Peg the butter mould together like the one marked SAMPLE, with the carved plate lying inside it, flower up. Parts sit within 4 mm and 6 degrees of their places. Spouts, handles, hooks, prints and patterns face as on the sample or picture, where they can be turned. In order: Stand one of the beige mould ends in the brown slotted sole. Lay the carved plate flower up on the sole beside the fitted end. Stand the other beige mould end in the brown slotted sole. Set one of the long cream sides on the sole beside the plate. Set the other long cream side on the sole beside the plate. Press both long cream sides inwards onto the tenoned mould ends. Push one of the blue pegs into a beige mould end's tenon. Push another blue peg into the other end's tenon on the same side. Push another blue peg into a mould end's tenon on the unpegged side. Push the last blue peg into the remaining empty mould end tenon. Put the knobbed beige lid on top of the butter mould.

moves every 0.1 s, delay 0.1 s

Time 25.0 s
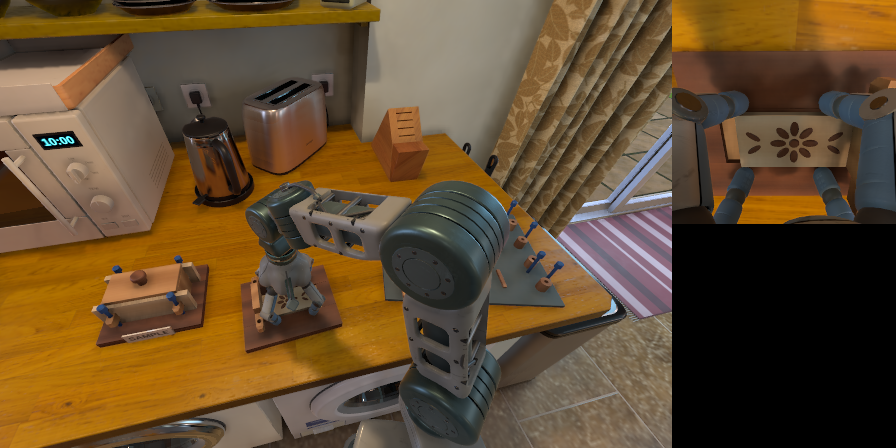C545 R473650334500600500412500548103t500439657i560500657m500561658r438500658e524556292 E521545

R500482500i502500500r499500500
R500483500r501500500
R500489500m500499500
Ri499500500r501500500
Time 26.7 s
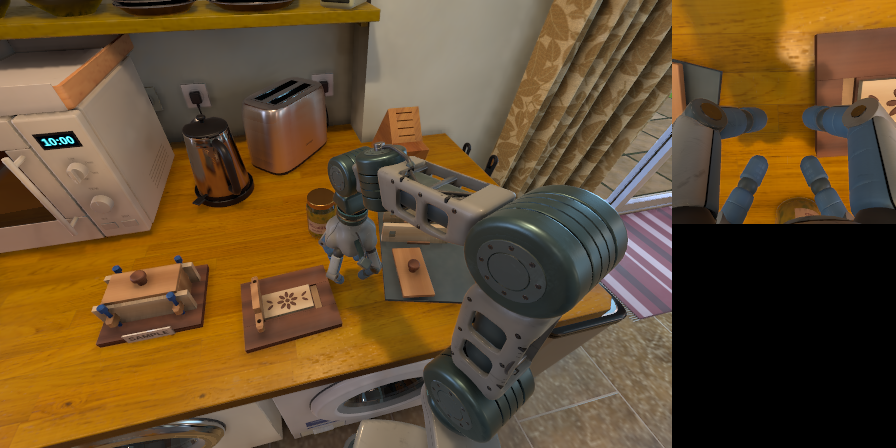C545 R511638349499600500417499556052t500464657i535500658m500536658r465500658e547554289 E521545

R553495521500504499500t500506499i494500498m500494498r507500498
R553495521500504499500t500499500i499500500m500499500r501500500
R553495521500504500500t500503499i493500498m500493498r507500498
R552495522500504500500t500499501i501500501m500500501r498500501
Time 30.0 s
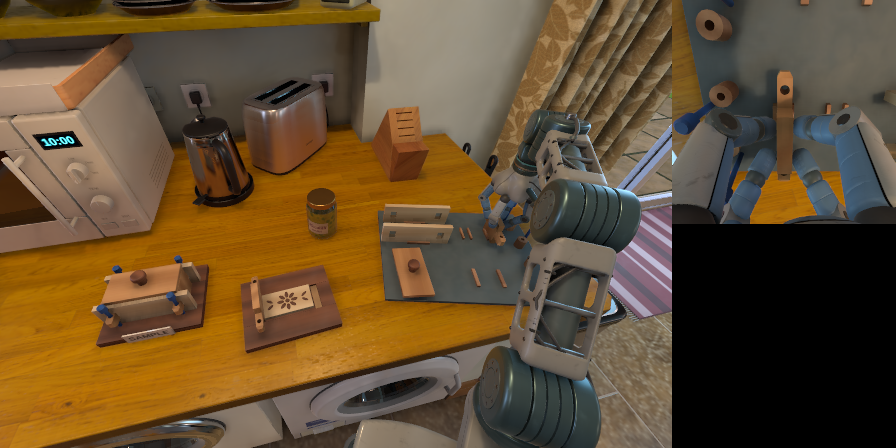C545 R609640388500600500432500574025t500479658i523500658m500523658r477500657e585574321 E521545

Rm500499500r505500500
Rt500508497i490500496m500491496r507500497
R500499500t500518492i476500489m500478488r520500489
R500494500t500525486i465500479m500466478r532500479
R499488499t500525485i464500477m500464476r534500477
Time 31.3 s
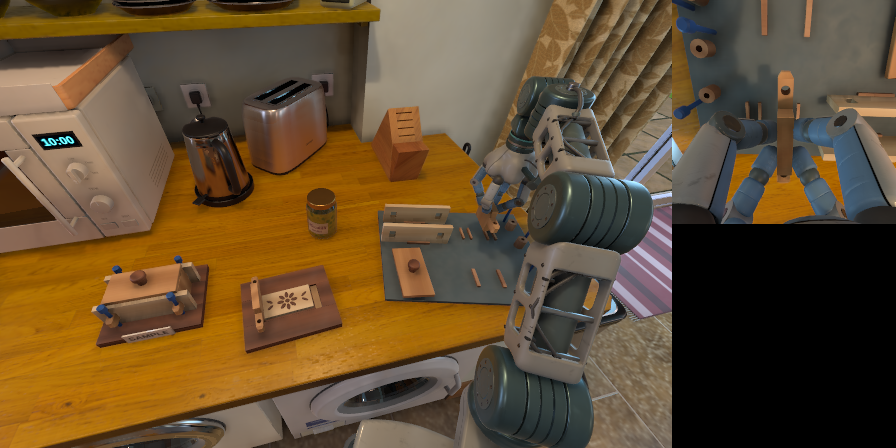C545 R593621382500600500430500571018t500482657i521500657m500520657r482500656e575565312 E521545

R448498479499496500500e473484475
R449500479500496500500e477488475
R450502478500496500500e480490477
R449503479499495500500e481492479
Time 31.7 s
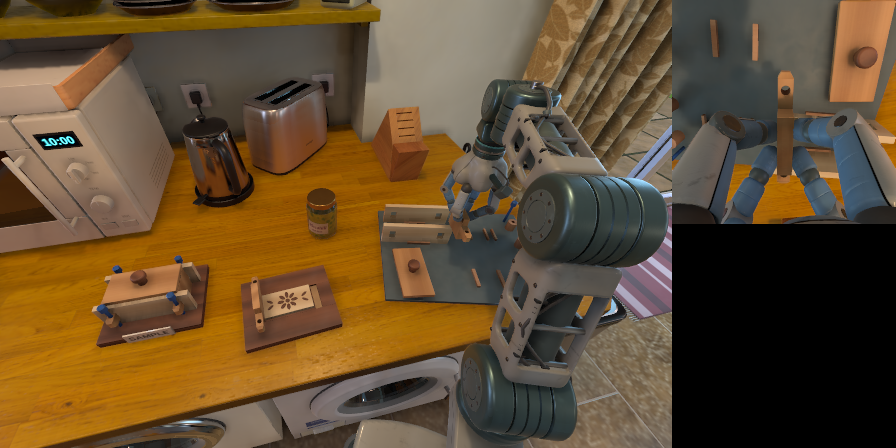C545 R572620373500600501426500567018t500482657i521500657m500520657r482500656e563557301 E521545

R449504480499495501500
R449504479499496501500
R449503479500496501500
R449503479500496500500
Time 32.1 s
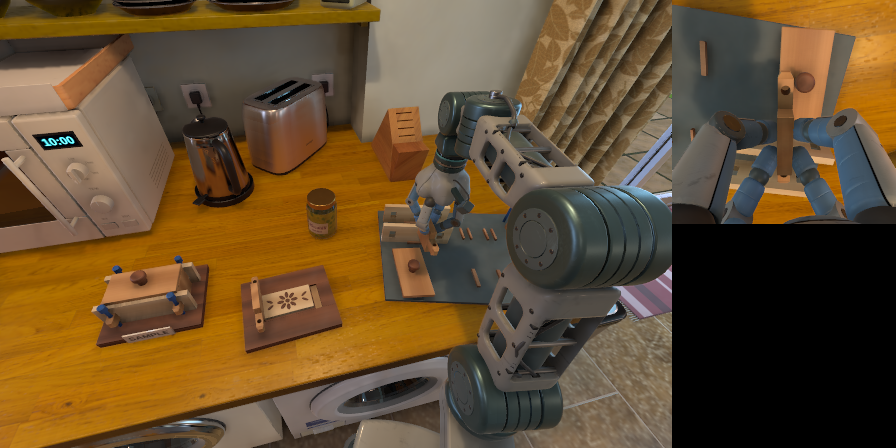C545 R547622363500600500421500562018t500482657i521500657m500520657r482500656e554554290 E521545

R449504479499495500500
R449504479499495500500m501466477
R450504479500496501500m501466477
R450504479500496501500m501466477
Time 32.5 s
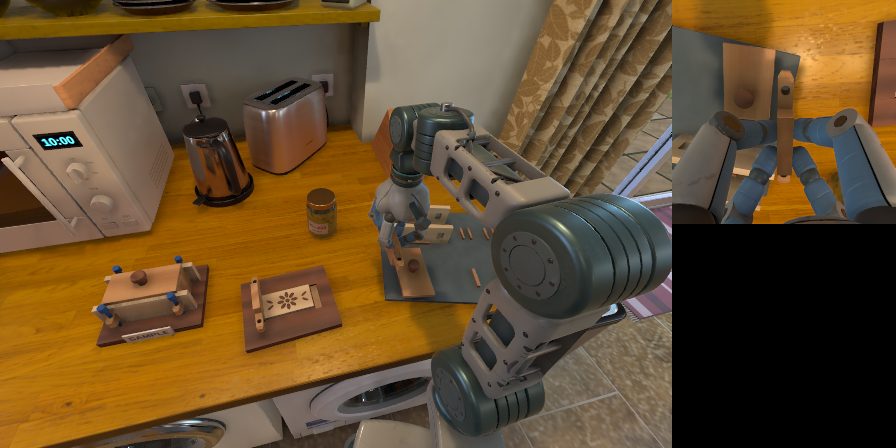C545 R529623355501600500418500557018t500482657i521500657m500520657r482500656e550553287 E521545

R450505479499496501500m501466477
R449506480499496500500m502466477
R450509480500496500500m502466477
R451511480500496500500m502466477
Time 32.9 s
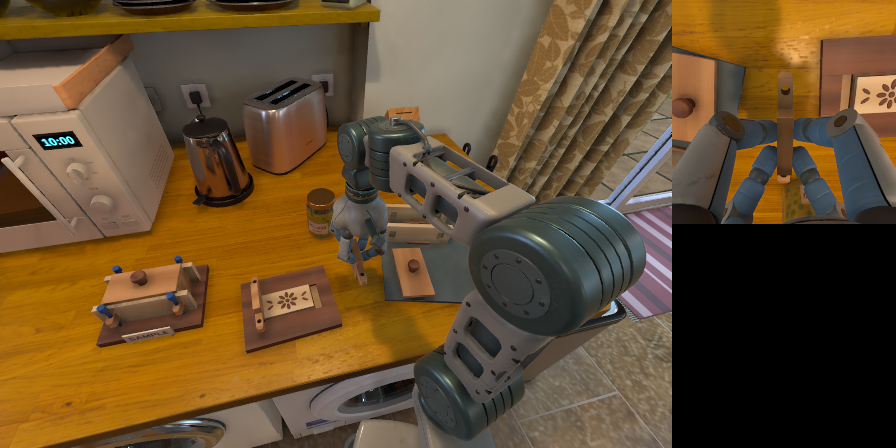C545 R507626347500600500415500552018t500482657i521500657m500520657r482500656e543553284 E521545

R457513482500497501500m502466477
R465515485500498501500m502466477
R479515491m502466477
R491513496m502466477
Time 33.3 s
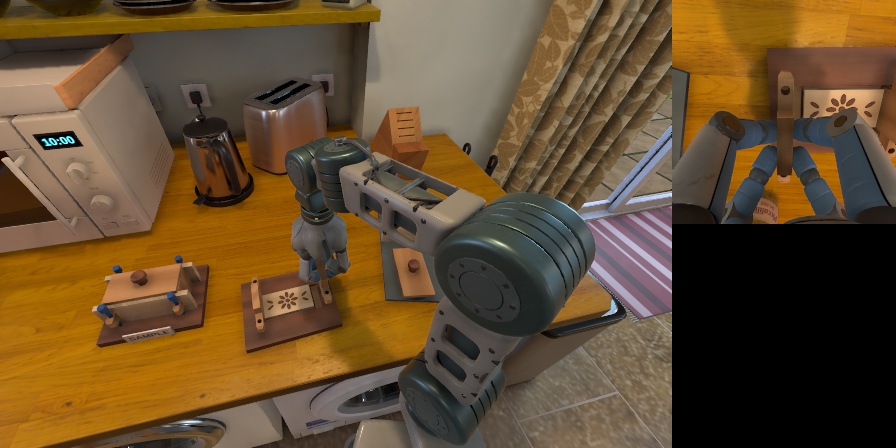C545 R489631339500600500413500549018t500482657i521500657m500520657r482500656e535553285 E521545

R498508499t501523486m502466477
Rm502466477
Rm502466477
Rm502466477
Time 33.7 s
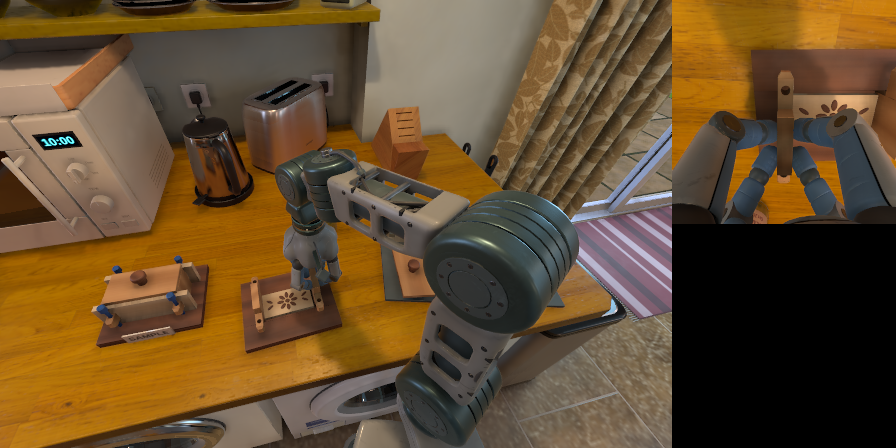C545 R486635338500600500412500548018t500482657i521500657m500520657r482500656e534554286 E521545

Rm502465477
R500500499501499500500t501523487m502465477
R501501497503498501500t501523487m502465477
R501504497504498501500t501523487m502466477
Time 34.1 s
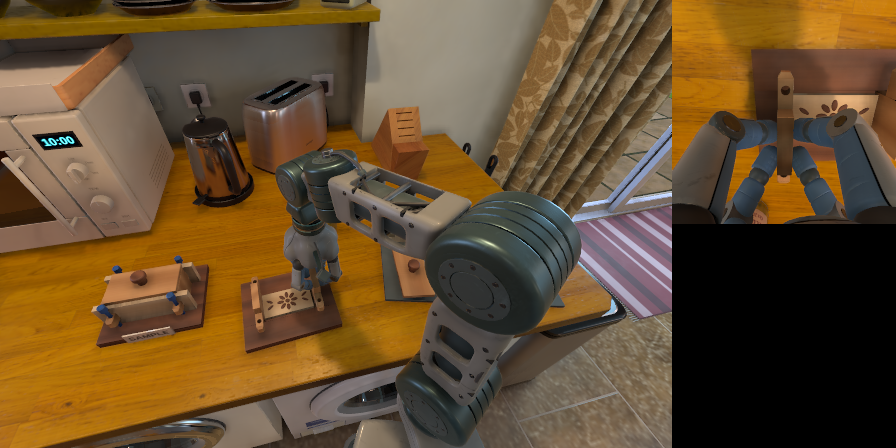C545 R486635338500600501412499548018t500482657i521500657m500520657r482500656e534553285 E521545

R501507498t501523487m502466477
R500508500t501523487m502465477
R500506500t501523487m503465477
R501503498t501523487m503465477
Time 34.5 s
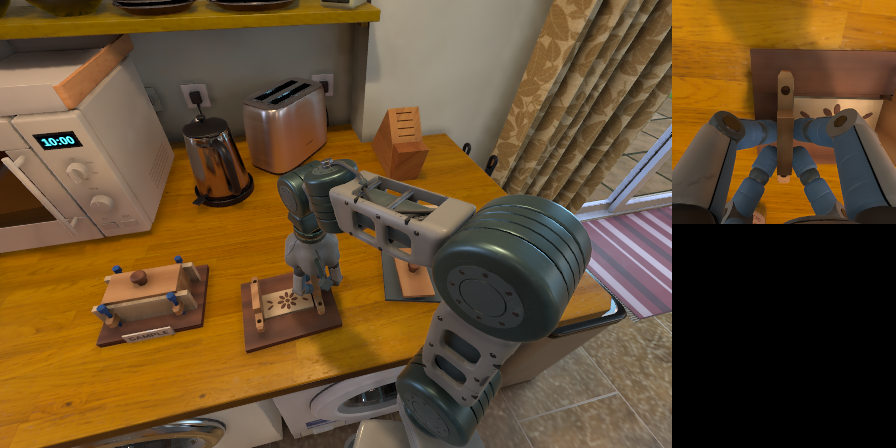C545 R487638337499600504412497546018t500482657i521500657m500520657r482500656e535553284 E521545

R501501496t501523487m503465477
R501501498499500500500t501523487m503465477
R500502501497500499500m503465476
R500506503497500499500t501523487m503465477
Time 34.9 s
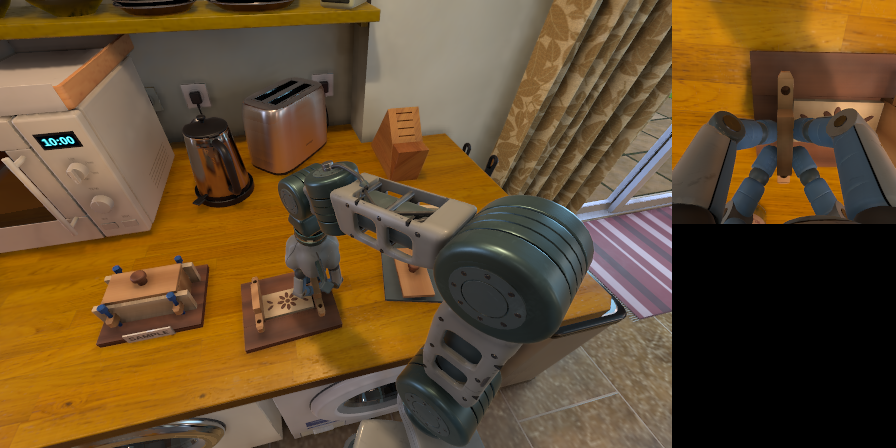C545 R487638337499600503411497546018t500482657i521500657m500520657r482500656e535553284 E521545

R500511502497500499500t501523487i465499477m503466477
R500513501t501523487m503466477
R501514502t500524485r532500478
R501514502
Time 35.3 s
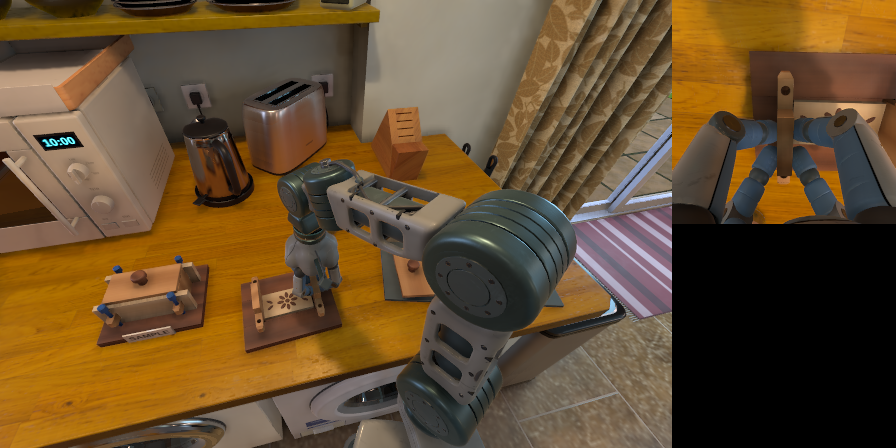C545 R486640338500600501411499546018t500483657i520500657m500520657r482500656e533554287 E521545

R501513501
R501510501
R501505500
R501502500
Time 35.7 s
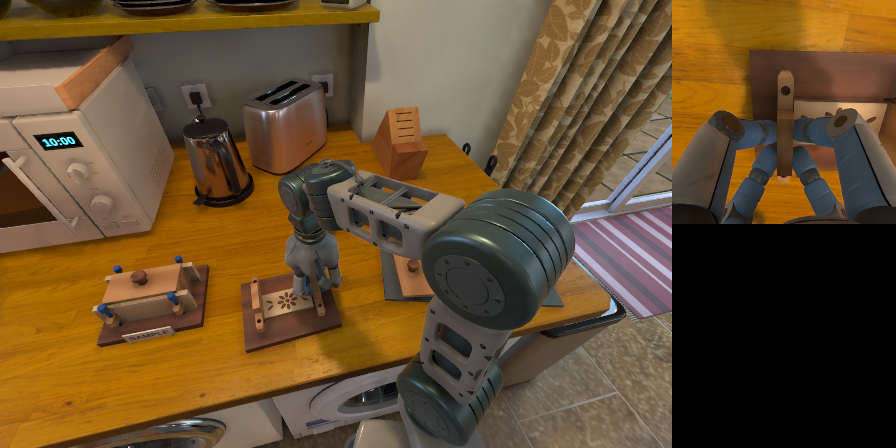C545 R486640338499600501411499546018t500483656i520500657m500520657r482500656e533554287 E521545

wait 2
R501501500t500518490i473500484m500473484r525500485
R500500500t500506497i490500496m500490496r509500496
Rt500499500i501500500m500501500r499500500
Rt500497500i503500500m500503500r497500500
Rt500496500i505500500m500505500r496500500
R500499500t500487500i512500500m500512500r488500500
